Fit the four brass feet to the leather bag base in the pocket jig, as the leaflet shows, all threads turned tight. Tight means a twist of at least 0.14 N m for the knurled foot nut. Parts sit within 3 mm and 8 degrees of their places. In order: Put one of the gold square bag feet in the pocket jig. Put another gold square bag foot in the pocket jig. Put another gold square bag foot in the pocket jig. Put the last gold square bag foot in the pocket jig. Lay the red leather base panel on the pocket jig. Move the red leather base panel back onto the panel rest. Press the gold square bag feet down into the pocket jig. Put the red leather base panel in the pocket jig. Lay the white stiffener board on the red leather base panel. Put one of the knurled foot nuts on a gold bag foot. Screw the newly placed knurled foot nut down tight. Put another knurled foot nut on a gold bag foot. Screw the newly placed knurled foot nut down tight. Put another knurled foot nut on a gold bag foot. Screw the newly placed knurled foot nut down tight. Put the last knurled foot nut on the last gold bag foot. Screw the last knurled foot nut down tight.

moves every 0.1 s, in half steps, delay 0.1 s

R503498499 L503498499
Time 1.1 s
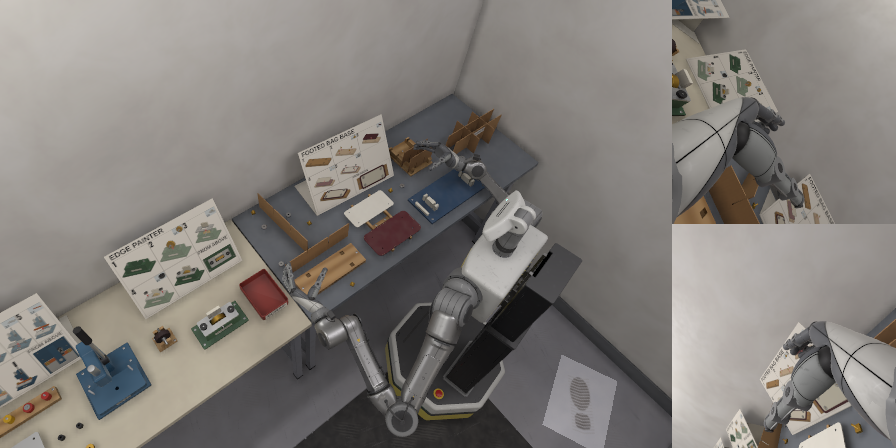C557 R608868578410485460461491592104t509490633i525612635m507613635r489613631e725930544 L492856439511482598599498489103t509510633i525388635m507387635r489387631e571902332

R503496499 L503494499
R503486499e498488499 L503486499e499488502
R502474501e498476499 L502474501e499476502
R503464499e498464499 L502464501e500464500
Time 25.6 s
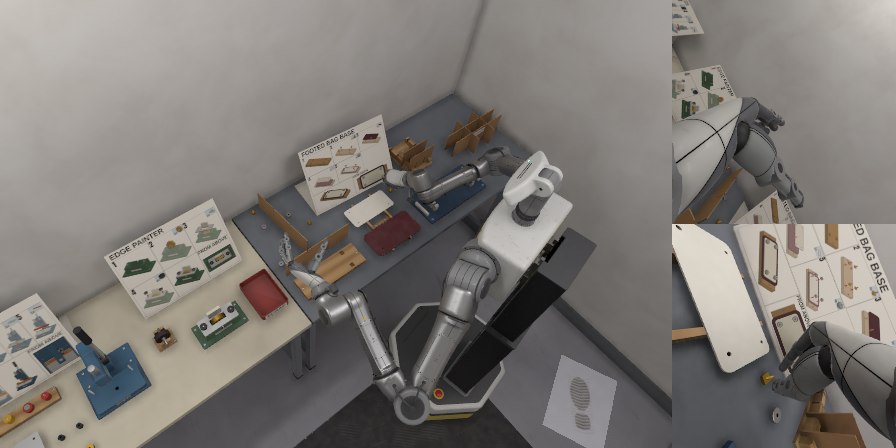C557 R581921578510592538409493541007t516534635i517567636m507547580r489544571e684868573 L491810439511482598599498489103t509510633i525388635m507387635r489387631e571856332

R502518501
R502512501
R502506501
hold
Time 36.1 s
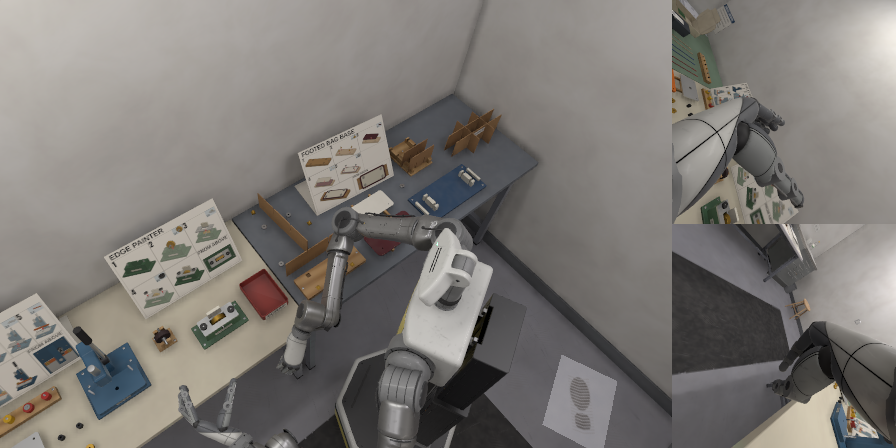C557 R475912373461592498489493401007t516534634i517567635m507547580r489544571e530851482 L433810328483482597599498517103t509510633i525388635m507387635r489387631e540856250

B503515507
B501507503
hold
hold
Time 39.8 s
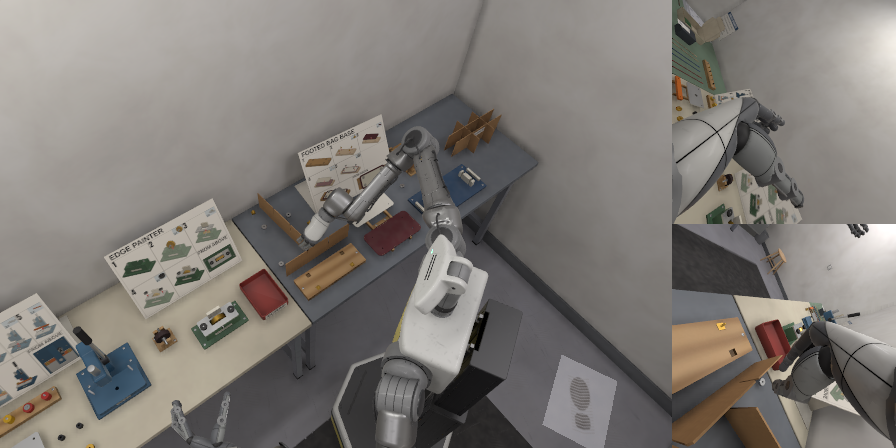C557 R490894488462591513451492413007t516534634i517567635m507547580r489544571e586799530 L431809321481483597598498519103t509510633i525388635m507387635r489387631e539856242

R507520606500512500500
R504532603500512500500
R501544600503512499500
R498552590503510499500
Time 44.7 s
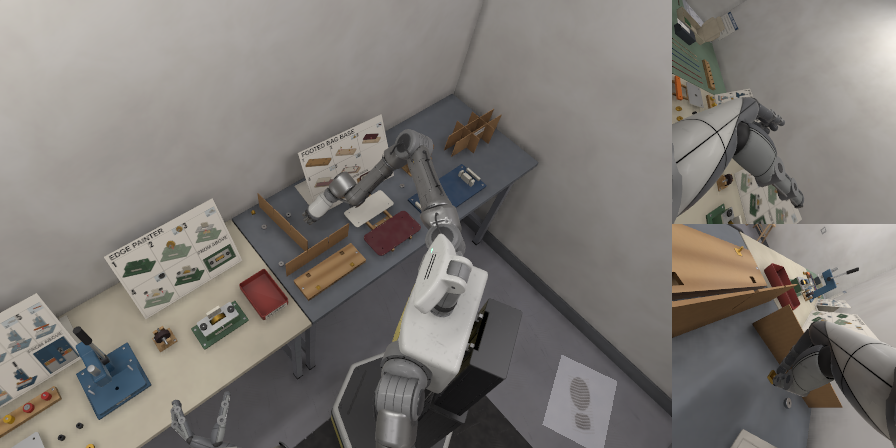C557 R493912524465591520437493423000t517542635i518559636m507547576r489544567e581803530 L431809321481482597598498518103t509510633i525388635m507387635r489387631e539855242

R520430420498498499500
R518434417498498499500
R518440411498496499500
R518448407
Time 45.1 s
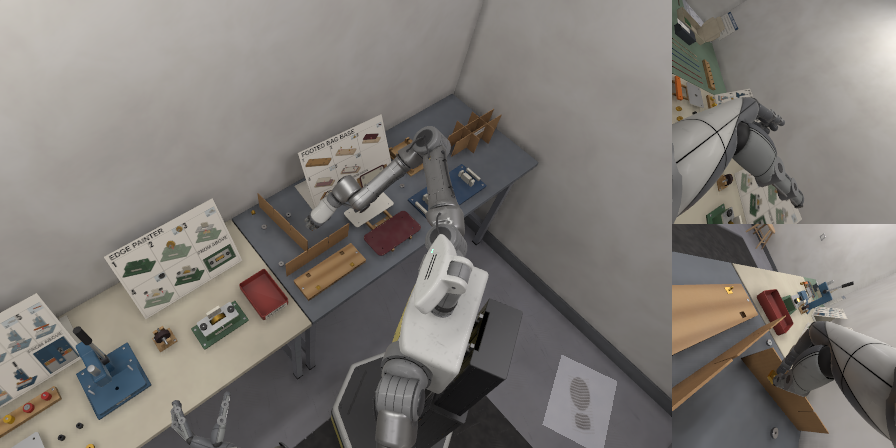C557 R496898507465592520438493422000t517542635i518559636m507547576r489544567e596801531 L431809321481482597598498518103t509510633i525388635m507387635r489387631e539855242

R515466403
R510486400
R503514399
R498540408
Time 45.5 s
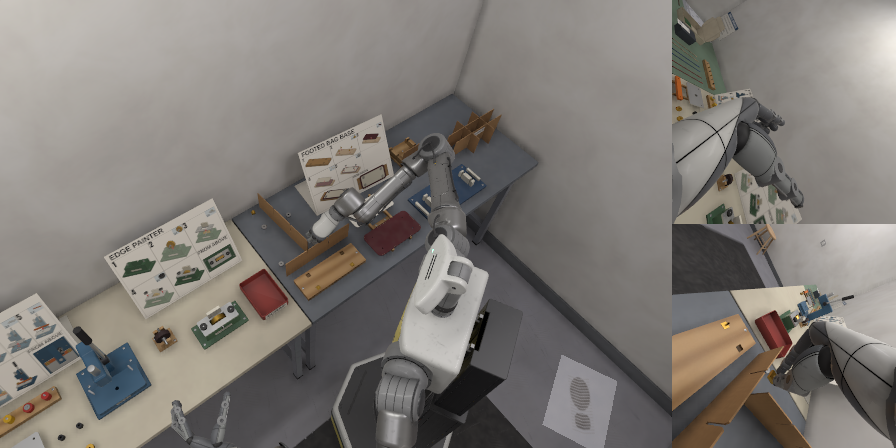C557 R497892489465592519439493421000t517542635i518559636m507547576r489544567e602810531 L431809321481482597598498518103t509510633i525388635m507387635r489387631e539855242

R491558423
R488564438499500502500
R486560457
R487554470
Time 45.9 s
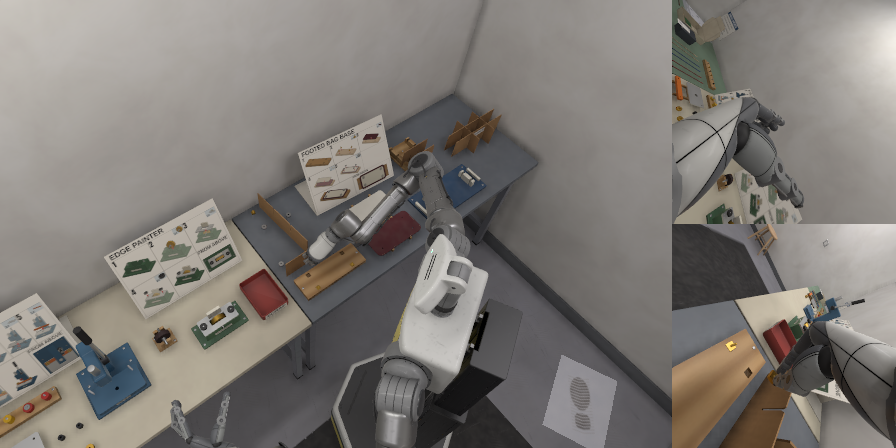C557 R495903472465592519438493421000t517542635i518559636m507547576r489544567e596830528 L431810321481483597598498518103t509510633i525388635m507387635r489387631e539855242

R493542485
R498532493
R501516498
R503504499
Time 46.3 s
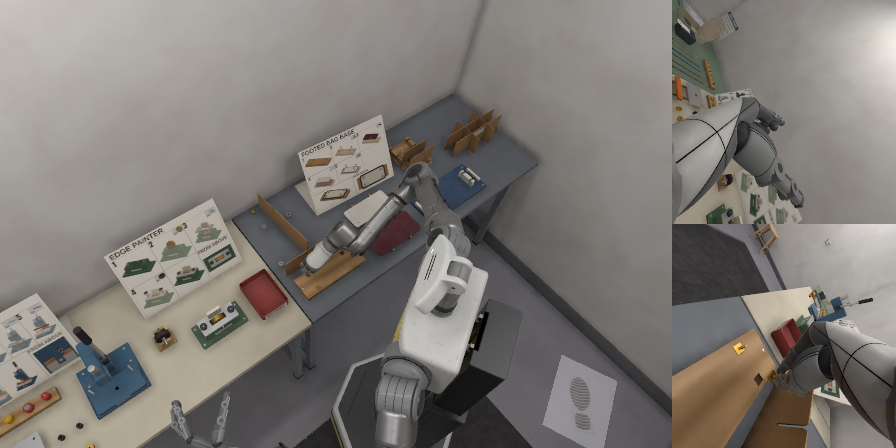C557 R492913468465592519439493421000t517542635i518559636m507547576r489544567e594840524 L431810321481483597598498518103t509510633i525388635m507387635r489387631e539855242

hold
hold
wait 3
R502510501500502500500
R502520501500504500500
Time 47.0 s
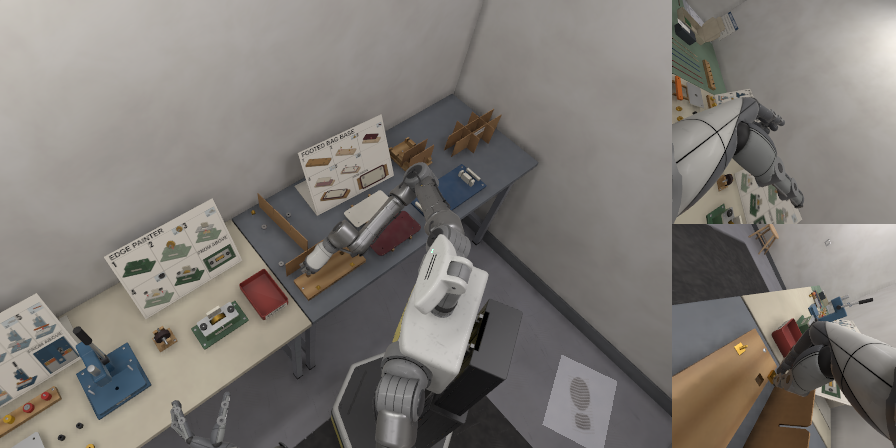C557 R492913468465592519439493421000t517542635i518559636m507547576r489544567e594841524 L431810321481482597598498519103t509510633i525388635m507387635r489387631e539855242

R502524501
R502520501
R502516501
R502512501
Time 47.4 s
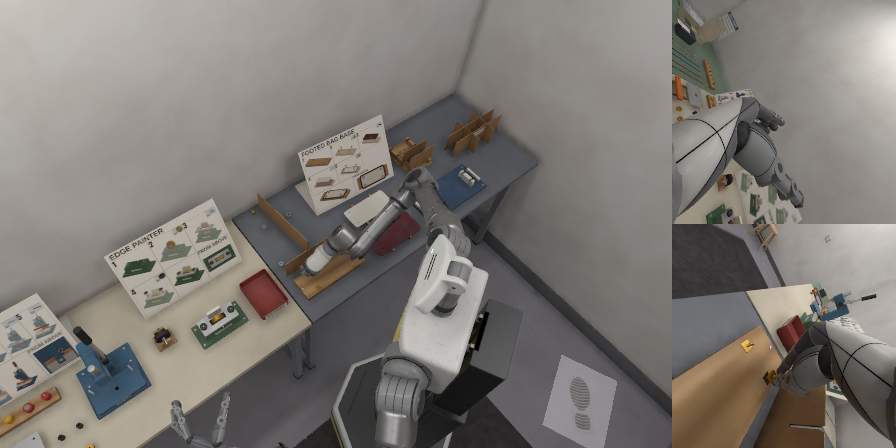C557 R492918468465592520437493422000t517542635i518559636m507547576r489544567e594845523 L431810321481483597598498518103t509510633i525388635m507387635r489387631e539855242

R502510501
R502508501
R502508501
R502506501
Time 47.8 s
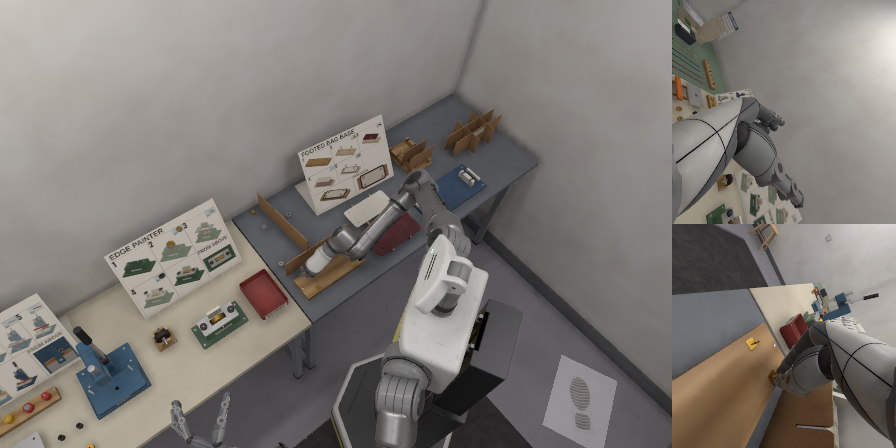C557 R492920468465592520437493422000t517542635i518559636m507547576r489544567e594847522 L431810321481483597598498518103t509510633i525388635m507387635r489387631e539855242

R503504499
hold
hold
R502498501
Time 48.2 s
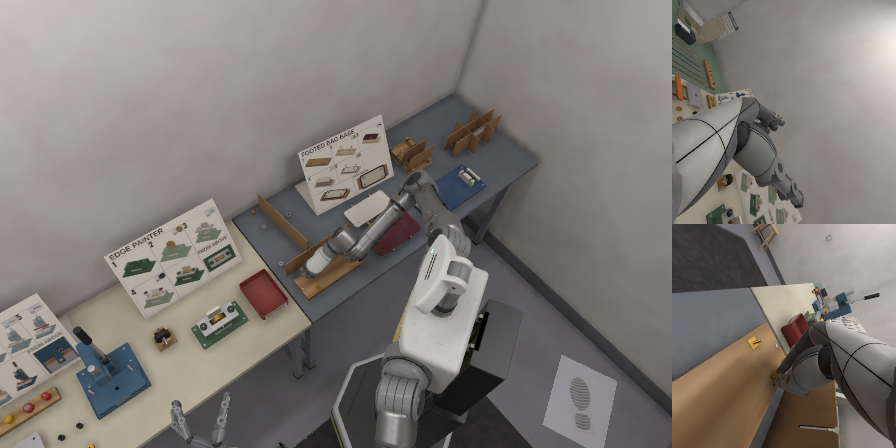C557 R492922468465592520437493422000t517542635i518559636m507547576r489544567e595848521 L431810321481482597598498518103t509510633i525388635m507387635r489387631e539855242

Rt501503499i500497499
Rt500501500i500499500
Rt500499500i500501500
hold
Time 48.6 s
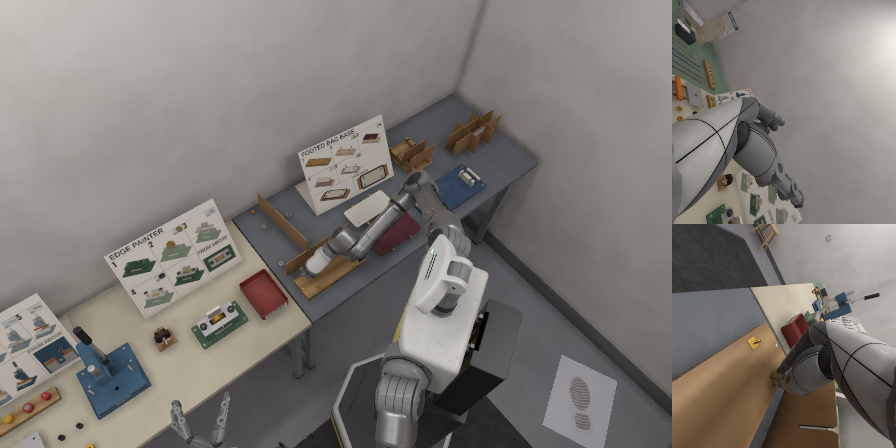C557 R492922468465592520437493422000t517541635i518559636m507547576r489544567e595848521 L431810321481483597598498518103t509510633i525388635m507387635r489387631e539855242

Rt500499500i500501500
Rt500499500i500501500
Rt500497500i500503500
Rt499494499i499507499m500500501r500500501
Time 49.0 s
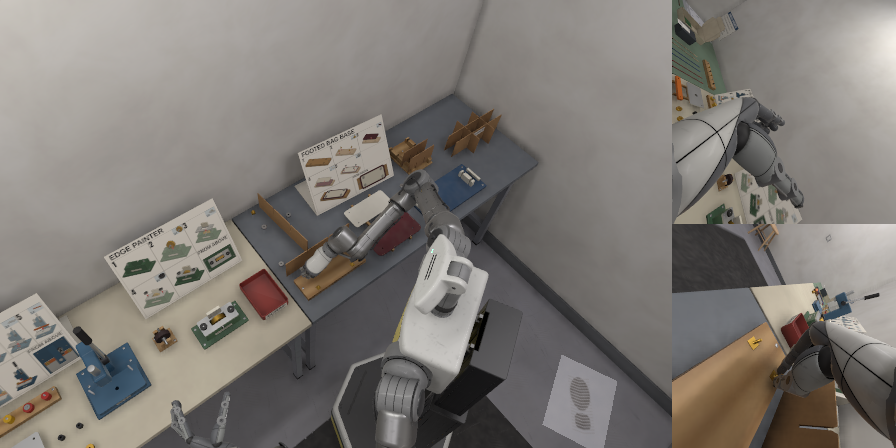C557 R492922468465592520437493422000t517540635i518560636m507547576r489544567e595848521 L431810321481482597598498518103t509510633i525388635m507387635r489387631e539855242

Ri499507499m500500503r500500503
hold
Rm500500502r500500503
Rm500500502
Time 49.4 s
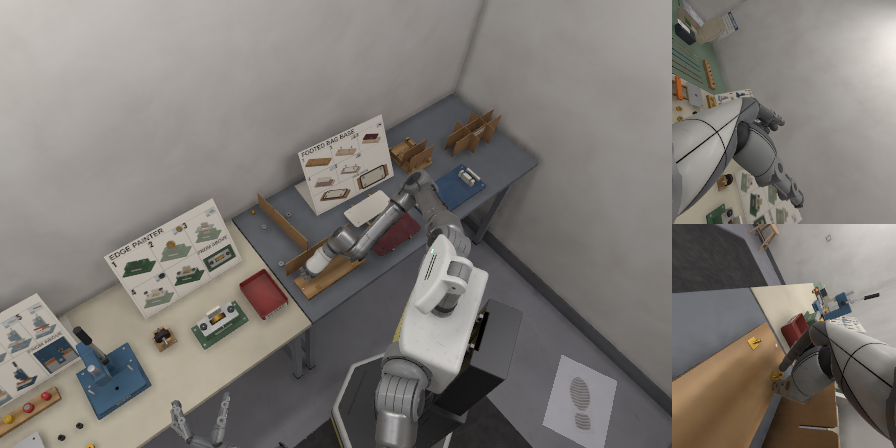C557 R492922468465592520437493422007t516534634i517567635m507548579r489544571e595848521 L431810321481482597598498518103t509510633i525388635m507387635r489387631e539855242

R502496501
R502478501500502500500
R499454502500504500500
R494428504501510503500
R486408510501518503500i500499500
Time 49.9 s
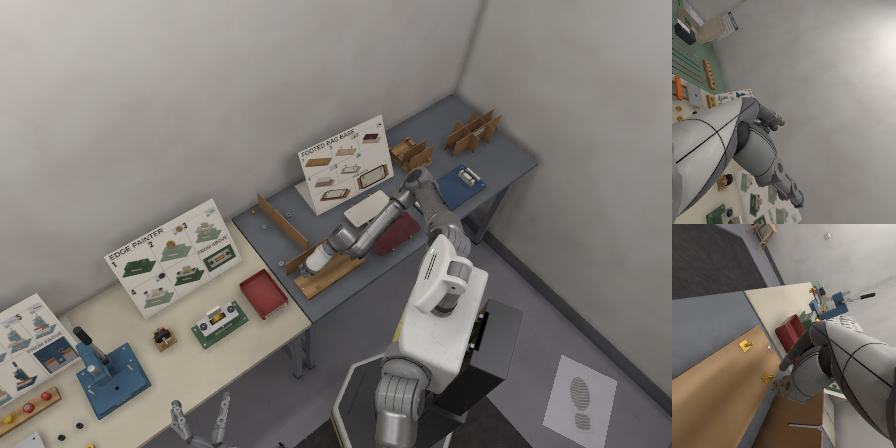C557 R492917468465592520436493423008t516534634i517568635m507547580r489544571e595845522 L431810321481482597598498518103t509510633i525388635m507387635r489387631e539855242

R473406522501524503500
R457414538503528503500
R440440555505528504500
R429468570505528504500
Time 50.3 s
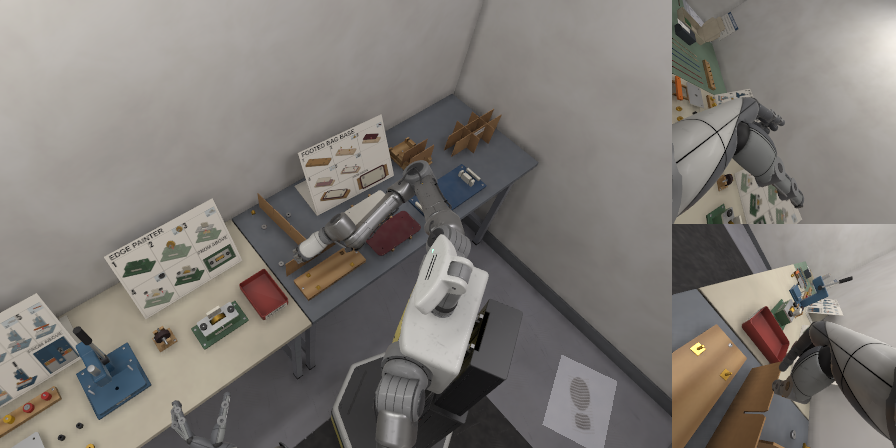C557 R486898474467591527425492435007t516534634i517567635m507547580r489544571e593839525 L431809321481482597598498519103t509510633i525388635m507387635r489387631e539855242

R424492577505526504500
R423508579505524504500e455510490
R425520580505522504500
R426524578506520502500
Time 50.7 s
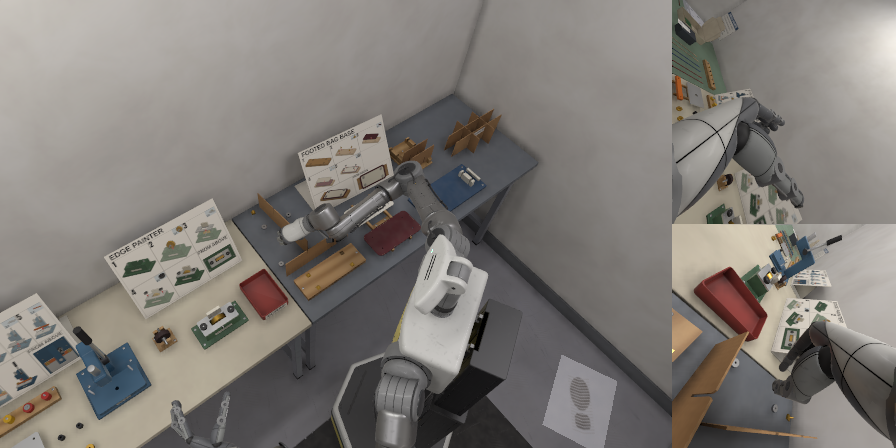C557 R469896492473589536413493452007t516534634i517567635m507547580r489544571e584839524 L431810321481483597598498519103t509510633i525388635m507387635r489387631e539856242

R426528578506520502500
R427530576507522505500
R427530576507522505500
R426530578507522505500
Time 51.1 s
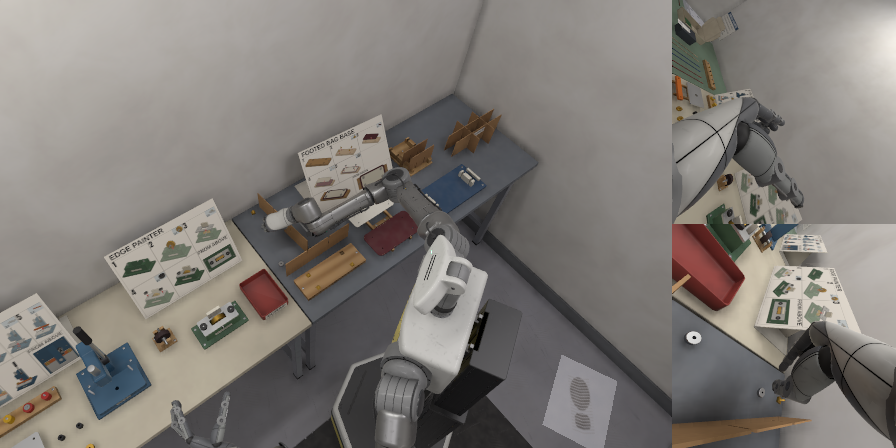C557 R454902510478587543406493466007t516534634i517567635m507547580r489544571e573843520 L431810321481483597598498519103t509510633i525388635m507387635r489387631e539856242

R426528578508520503500
R430530579508520503500
R437528582508518503500
R449528580506516502500
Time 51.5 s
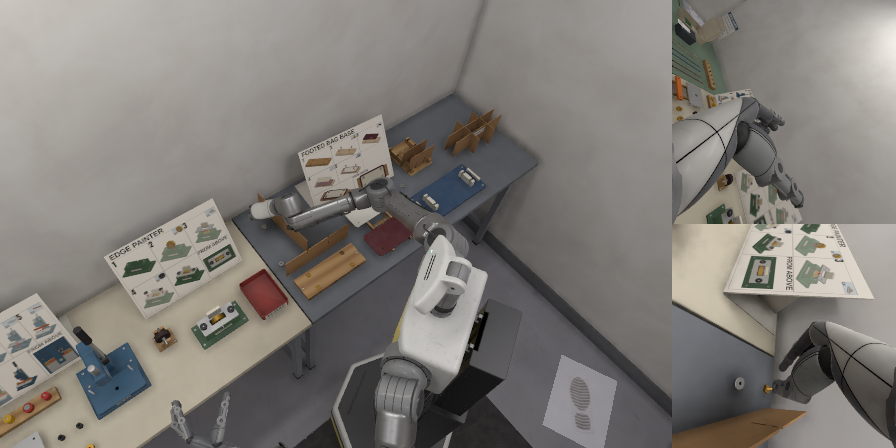C557 R440907525484586549403494478007t516534634i517567635m507547580r489544571e559848512 L431810321481483597598498519103t509510633i525388635m507387635r489387631e539856242

R462526572506512502500
R473526558505510504500
R484528539503506503500
R493526521
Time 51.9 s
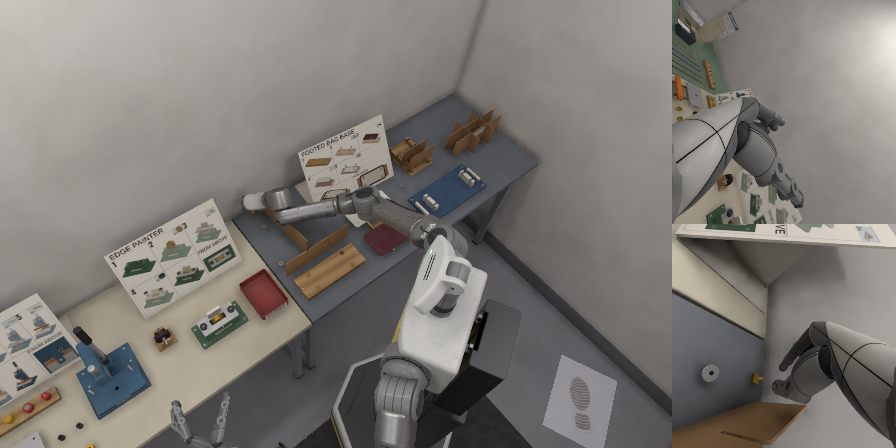C557 R431914542488584553401493489007t516534634i517567635m507547580r489544571e546849503 L431810321481483597598498519103t509510633i525388635m507387635r489387631e539856242

R499516508502500501500
hold
hold
hold
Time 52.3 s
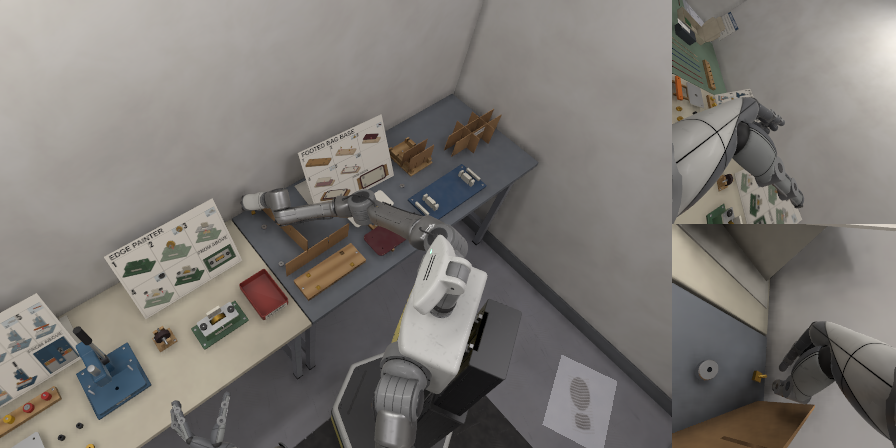C557 R430917544489584553401493489007t516534634i517567635m507547580r489544571e542851499 L431810321481482597598498519103t509510633i525388635m507387635r489387631e539856242

hold
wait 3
R504514501
R502526501
R502530501
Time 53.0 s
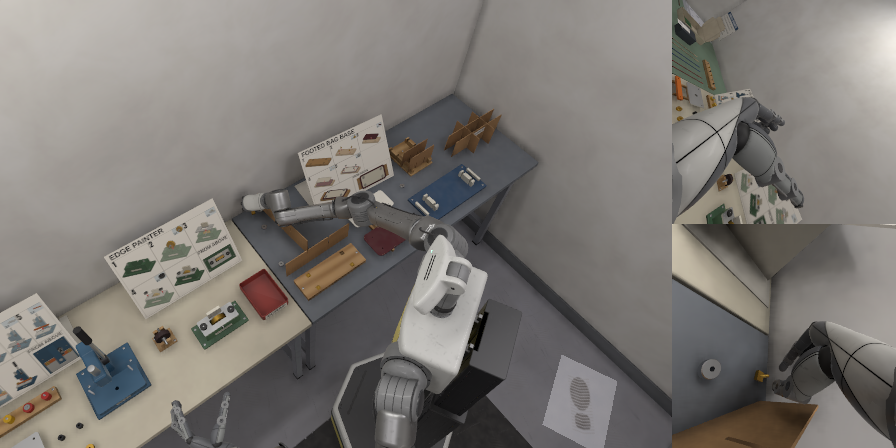C557 R430919544489584553401493489007t516534634i517567635m507547580r489544571e542851498 L431810321481482597598498519103t509510633i525388635m507387635r489387631e539856242

R502522501
R504516499
R504510499
R504506499
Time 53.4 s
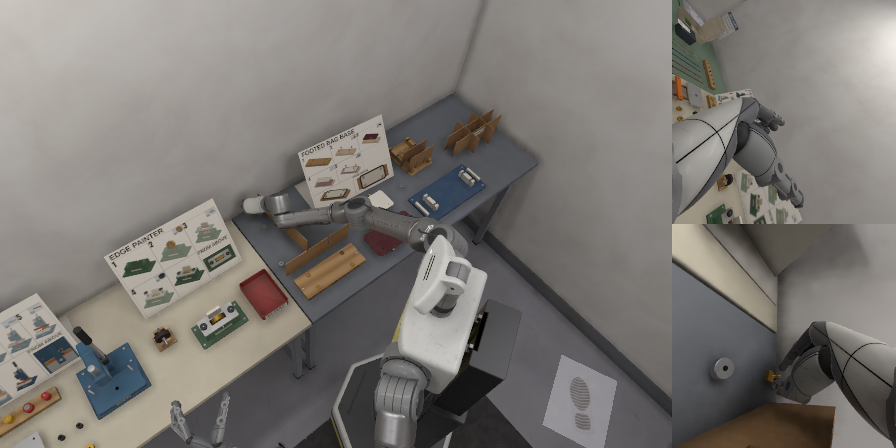C557 R430924544489584553401493489007t516534634i517567635m507547580r489544571e539854494 L431810321481482597598498519103t509510633i525388635m507387635r489387631e539856242

hold
hold
R504498501
hold
hold
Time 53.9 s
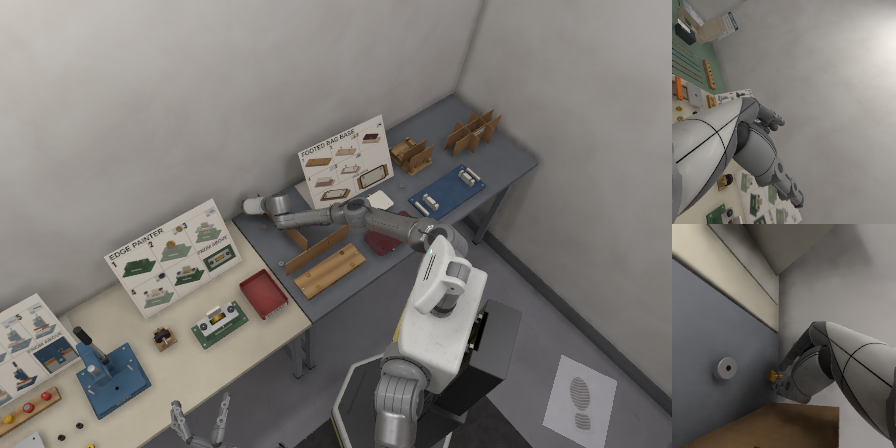C557 R430925544488584553401493489007t516534634i517567635m507547580r489544571e538854493 L431810321481482597598498518103t509510633i525388635m507387635r489387631e539856242

hold
hold
hold
R505496498
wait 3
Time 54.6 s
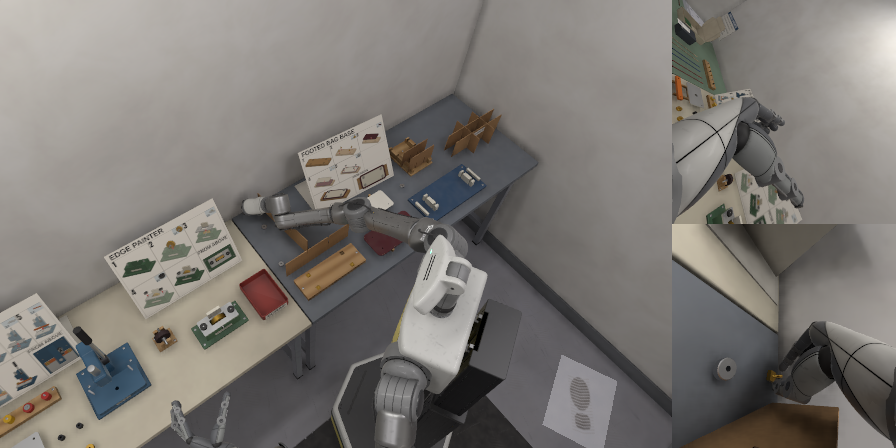C557 R430925544488584553401493489007t516534634i517567635m507547580r489544571e539854493 L431810321481482597598498518103t509510633i525388635m507387635r489387631e539856242

Ri500499500
Rt500504500i500496500
hold
Ri500495500
Rt500503500i500495500
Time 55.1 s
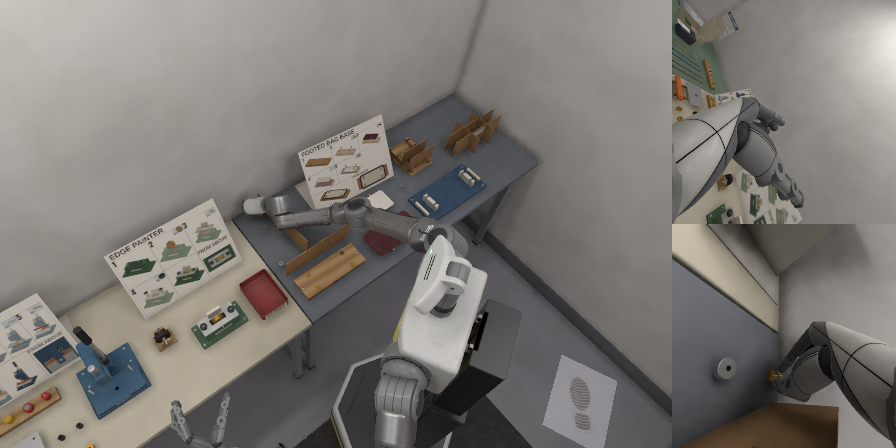C557 R430925544488584553401493489002t516537634i517563635m507547580r489544571e539854493 L431810321481482597598498518103t509510633i525388635m507387635r489387631e539856242

Rt501503500i501495500
Ri501495500
Rt501503501i501495500
Rt500501500i500498499
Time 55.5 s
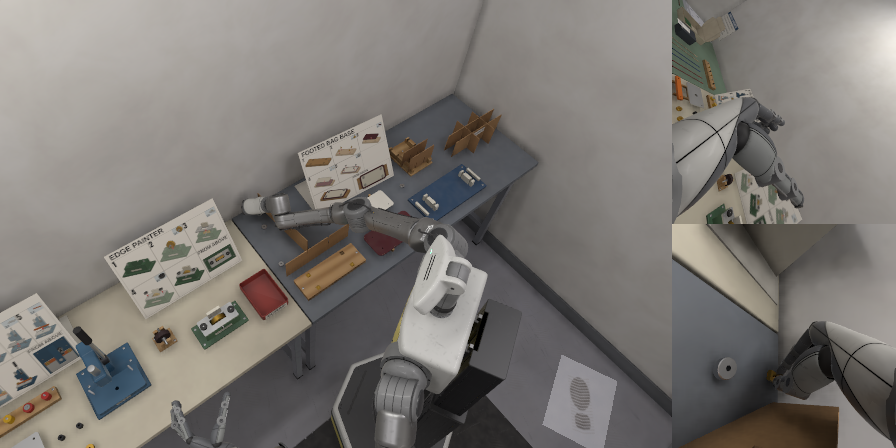C557 R430925544488584553401493489000t517540634i518558636m507547580r489544571e539854493 L431810321481482597598498518103t509510633i525388635m507387635r489387631e539856242

Rt500502499i500497498m500500498r500500498
Rt500505498i500497498m500500497r500500497
Ri501495499m500500496
Rr500500498
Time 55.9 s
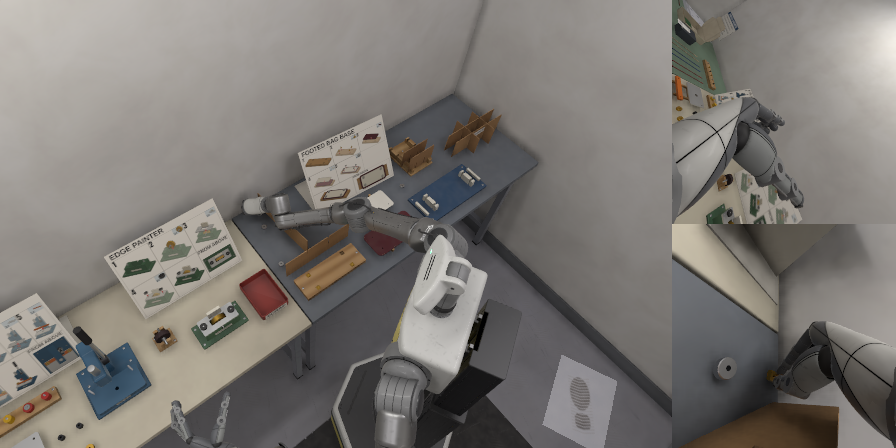C557 R430925544488584553401493489000t517540634i518558635m507548578r489544569e539854493 L431810321481482597598498518103t509510633i525388635m507387635r489387631e539856242

hold
hold
R506478496
R511456487e527482539
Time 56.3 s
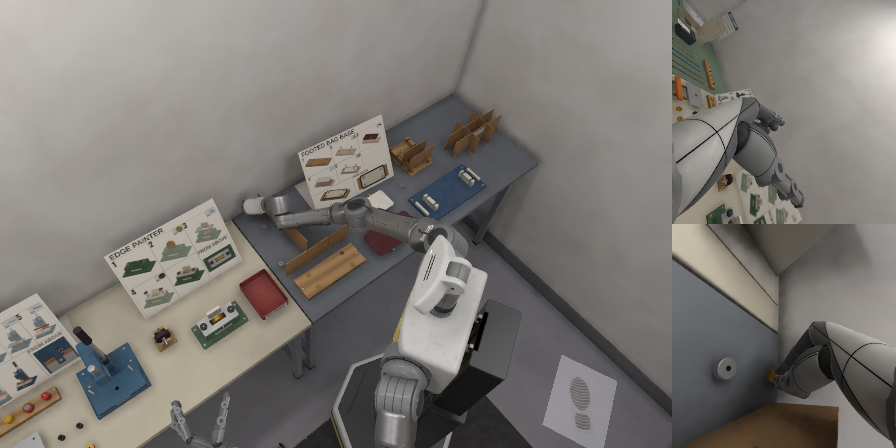C557 R430924543489584553401493489000t517540634i518557636m507547576r489544568e539854493 L431810321481482597598498518103t509510633i525388635m507387635r489387631e539856242

R525440466500498500500e549480560
R539434444500494500500e564484565
R554432432500490500500e569482564
R562434431498486499500
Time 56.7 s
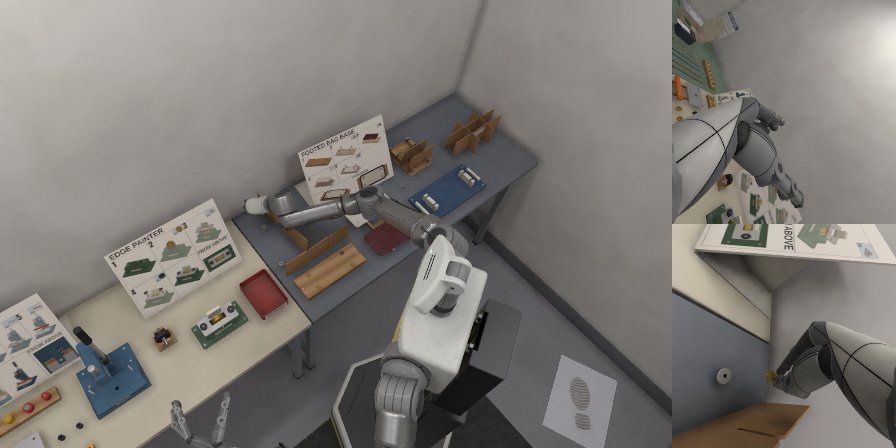C557 R434913536487583554401493487000t517540634i518557636m507547576r489544568e550851505 L431810321481482597598498518103t509510633i525388635m507387635r489387631e539855242

R574438435498484499500
R581444439498482499500
R588450444498482499500
R593456448499482497500
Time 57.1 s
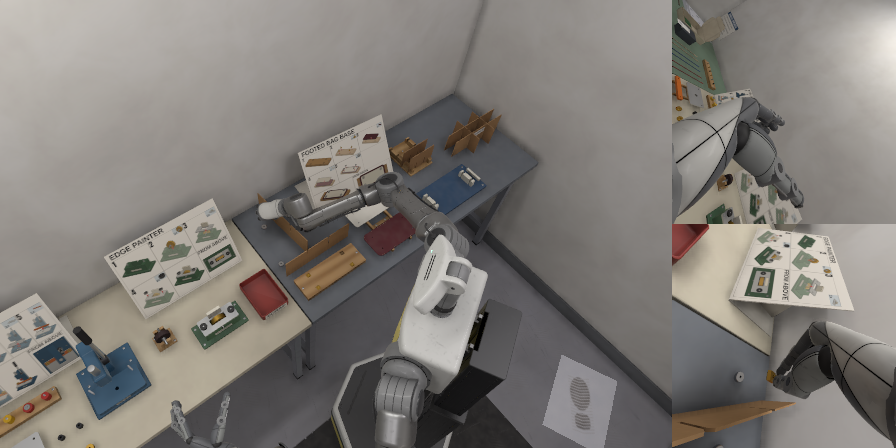C557 R450899520480583552404492475000t517540634i518557636m507547576r489544567e567846517 L431810321481482597598498518103t509510633i525388635m507387635r489387631e539855242

R599462452499484497500e578464538
R603470454499486497500e580466532
R608478457499488497500e584466527
R609484460498486499500e586468522
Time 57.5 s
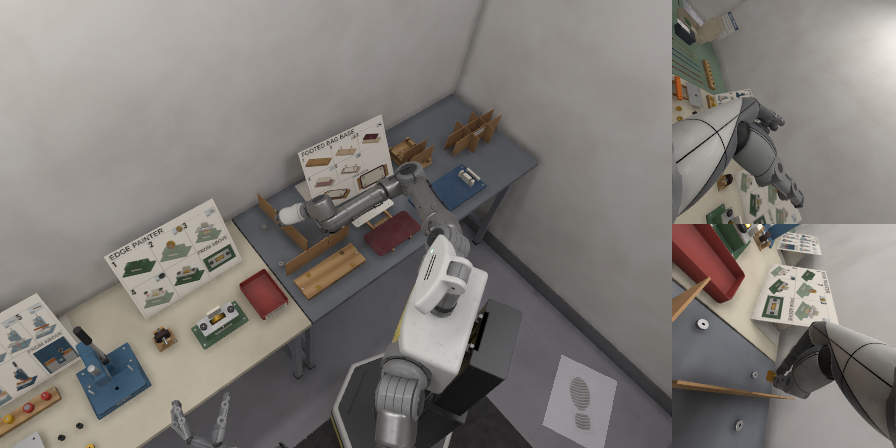C557 R470892509475583549407493464000t517540634i518557636m507547576r489544567e585840524 L431810321481482597598498518103t509510633i525388635m507387635r489387631e539855242

R611488463498482499500e591462519
R612492465499478497500
R613498468499476497500
R612508470499476497500
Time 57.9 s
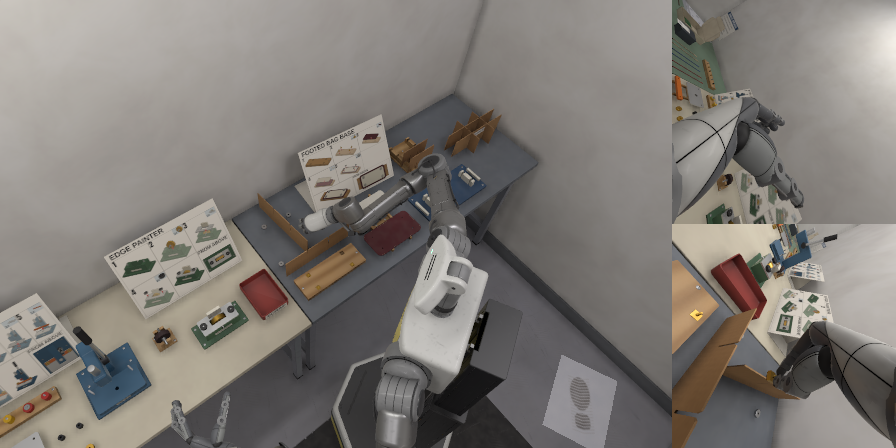C557 R493889500468583545413493451000t517540634i518557636m507547576r489544567e605832527 L431809321481482597598498518103t509510633i525388635m507387635r489387631e539856242

R609524473498482499500
R605540478498490499500
R592558486498506499500
R573572492499522497500
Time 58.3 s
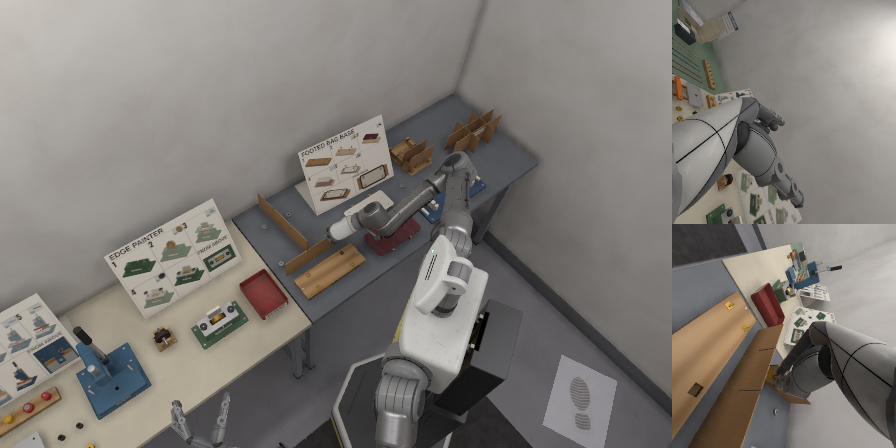C557 R512893495464583541418493443000t517540634i518557636m507547576r489544567e625826525 L431809321481482597598498518103t509510633i525388635m507387635r489387631e539856242

R552574497501528498500
R536566500500528500500e530570468
R521550501500520500500e516554474
R513536498500512500500e509538482
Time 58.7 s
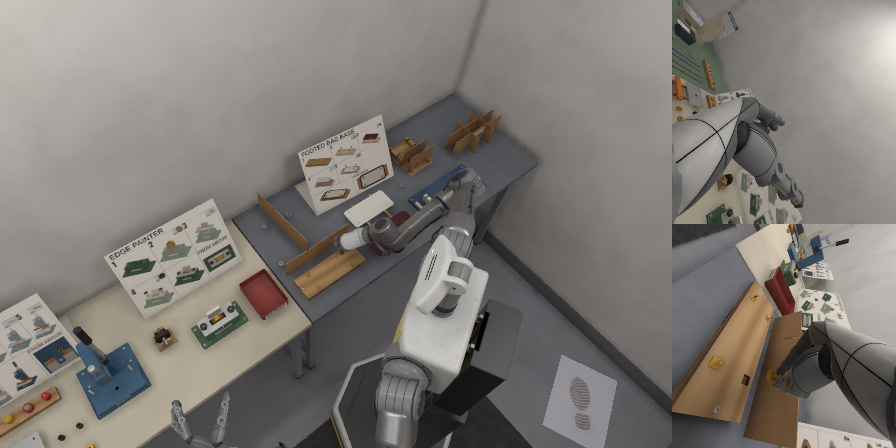C557 R525910493473584547409493459000t517540634i518557636m507547576r489544567e635840518 L431809321481483597598498518103t509510633i525388635m507387635r489387631e538856242

R506518500e504522489
Re501508496
R502500501
hold
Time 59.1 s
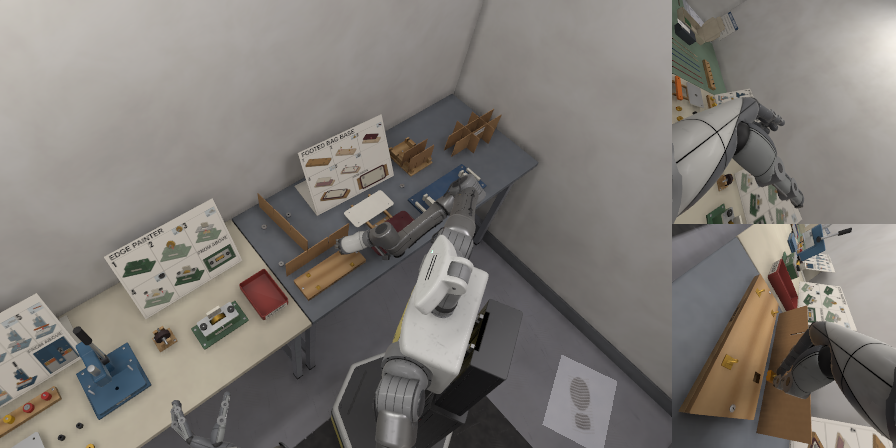C557 R525913494474584548408493462000t517540634i518557636m507547576r489544567e636845515 L431810321481483597598498518103t509510633i525388635m507387635r489387631e538856242

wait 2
R500498500
hold
R500500500
hold
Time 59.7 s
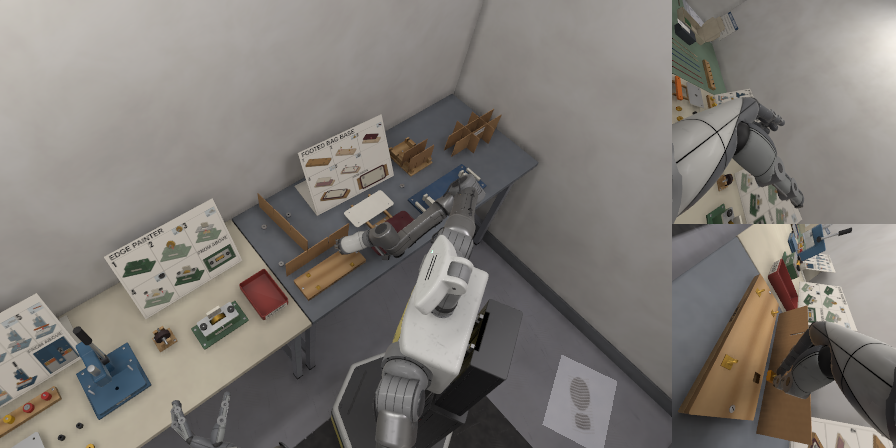C557 R525913494474584548408493462000t517540634i518557636m507547576r489544567e636845516 L431809321481483597598498518103t509510633i525388635m507387635r489387631e538856242

hold
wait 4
R502508501
R504518501500498500500
R502522501
